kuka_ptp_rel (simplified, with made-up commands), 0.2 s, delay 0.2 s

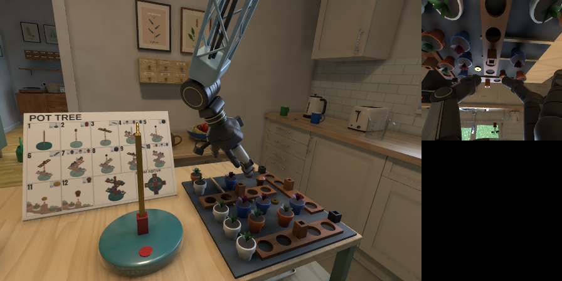R joints -20 47 -20 97 -21 50 34, 710 -69 129, -11 -52 -85, 97 -23 1, 44, tips 0 -35 176, 30 125 157, 0 32 178, -30 124 157. Torso joints 616. Camera 285 389 399, 75 -59 -29, -60 -80 5

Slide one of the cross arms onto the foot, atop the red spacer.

PTP_REL {A1 -0.06, A2 0.42, A3 0.01, A4 0.03, A5 0.02, A6 -0.38, A7 0.25}
GRIP(44.6)
